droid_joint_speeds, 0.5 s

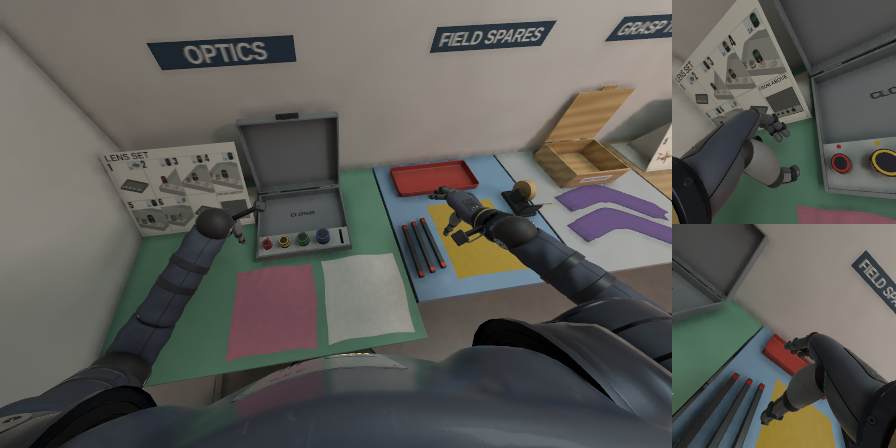R joints -30 59 8 120 28 -30 32, 458 -380 963, 34 3 -94, 93 10 34, 96, tips 15 -12 123, 21 106 124, 4 106 125, -13 107 122, -28 104 102. L joints 16 28 -29 108 3 -86 55, 520 232 907, -1 0 -100, -92 -39 1, 47, tips 15 -16 125, 24 -77 125, 7 -78 126, -10 -41 65, -21 -39 59. Torso joints 810. Base. Head -9 57. Camera 119 -11 1509, 54 -9 -84, -16 -99 0

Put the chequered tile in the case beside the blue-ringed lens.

[0.00, 0.00, 0.00, 0.00, 0.00, 0.00, 0.00, 0.00, 0.000, 0.000, 0.000, 0.000, 0.000, 0.000, 0.000, 0.000, 0.000, 0.000, 0.000, 0.000, 0.000, 0.000, 0.000, -0.06, 0.19, 0.36, -0.20, 0.07, 0.00, 0.21, 0.50, 0.000, 0.000, 0.000, 0.000, 0.000, 0.000, 0.000, 0.000, 0.000, 0.001, 0.002, 0.001, 0.000, 0.000, 0.000, -0.001, 0.000, 0.000, 0.000, 0.00, 0.00]
